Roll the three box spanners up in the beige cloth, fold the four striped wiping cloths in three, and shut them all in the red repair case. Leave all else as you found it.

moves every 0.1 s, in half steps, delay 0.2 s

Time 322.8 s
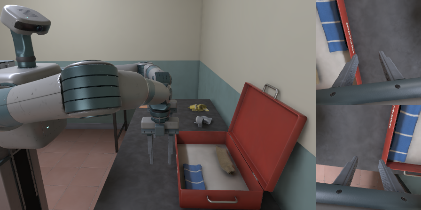C519 R496617425501600501600499495056e466526348 L499617477501600498400501505056e478552561

R497500499
L498500501
hold
hold
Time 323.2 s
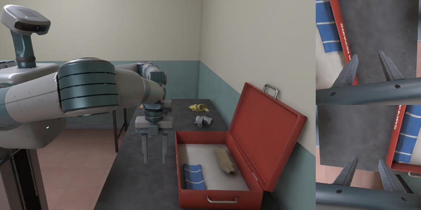C519 R495617425500600501600500495056e466526348 L498617477500600499400500505056e478552561

hold
B500502500
B500506500
B500510500
B500515500
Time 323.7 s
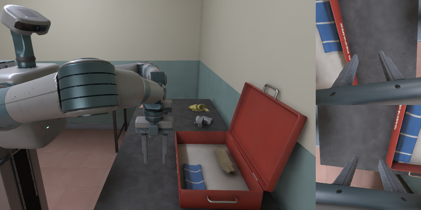C519 R495617425500600502600500495056e466526349 L498617478500600499400500505056e478552562

B500520500
B500525500
B500528500
B500532500
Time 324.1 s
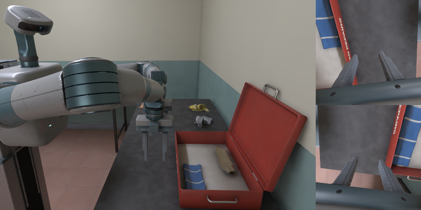C519 R495617432500600502600500495056e466526357 L498617485500600499400500505056e478552570

B500537500
B499541500
B499544500
B500548500
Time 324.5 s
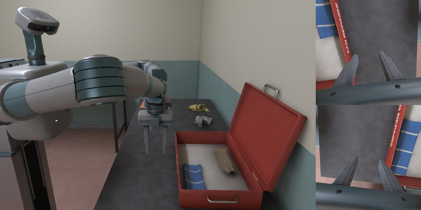C519 R496617446500600502600500495056e467526372 L499617499500600499400500505056e479552585

B500552500
B500555499
B500558500
B500561500
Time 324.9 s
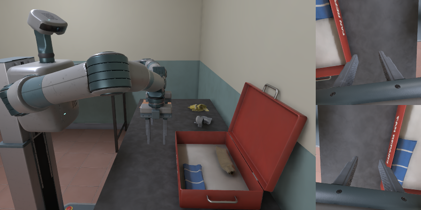C519 R497617470500600502600500495056e467526393 L499617523500600499400500505056e479552607

B499563500
B499566500
B500568500
B500571499
